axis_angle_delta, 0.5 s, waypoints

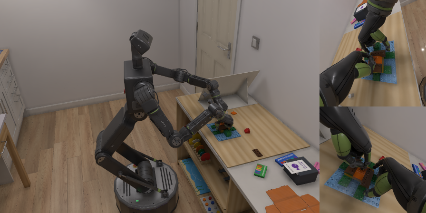R 543 -154 62, -3 20 -98, 99 16 0, 54, tips 15 0 124, 15 93 125, 7 44 74, -9 40 66, -21 39 60. L 528 -67 78, -14 3 -99, -62 78 11, 0, tips 33 -78 94, 25 -94 125, 5 -41 64, -9 -38 59, -22 -37 54. Base. Camera 6 -1532 1118, 8 85 -52, 99 -12 -5

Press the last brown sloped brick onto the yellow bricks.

right position: 0.0 0.1 0.0; thumb: 0.0 0.0 0.0; index: 0.0 0.0 0.0; middle: 0.0 0.0 0.0; ring: 0.0 0.0 0.0; little: 0.1 0.0 -0.1
left position: -0.2 0.2 -0.3; rotation: 0.61 0.77 -0.20 0.8; thumb: 0.0 0.0 0.1; index: 0.4 -0.9 -0.2; middle: 0.0 0.0 0.0; ring: 0.0 0.0 0.0; little: 0.0 -0.1 0.1
base: 0.0 0.0 0.0
